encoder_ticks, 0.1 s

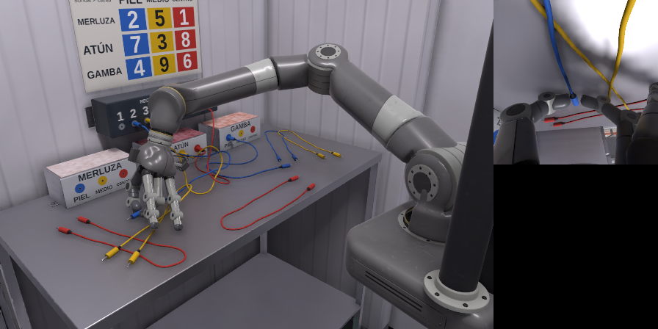R joints 12 65 74 86 -61 67 -145, 563 430 7, -13 44 -89, -99 -11 8, 16, tips 0 -21 157, 30 125 157, 0 18 160, -30 122 159. Torso joints 681. Base. Camera -266 682 475, 76 -52 -39, -58 -82 -2
2183,2785,2888,3023,1353,2808,403,16,0,-21,157,30,125,157,0,18,160,-30,122,159,681,0,0,2048

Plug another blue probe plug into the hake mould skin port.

2182,2786,2888,3022,1353,2809,403,14,0,-20,158,30,125,157,0,16,161,-30,126,156,680,0,0,2048
